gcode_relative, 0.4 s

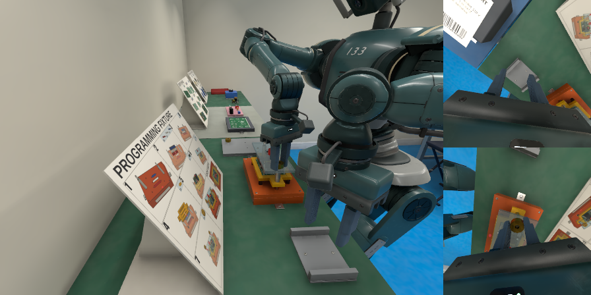R 312 125 119, 0 1 -100, 86 52 0, 27. L 314 382 143, 0 0 -100, 51 -86 0, 45. Base. Camera 487 633 400, -3 -91 -41, -100 4 -2

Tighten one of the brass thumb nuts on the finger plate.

T1 G91 G1 X-0.1 Y0.0 Z0.0 A0.2 B-0.4 C12.5 S41.7
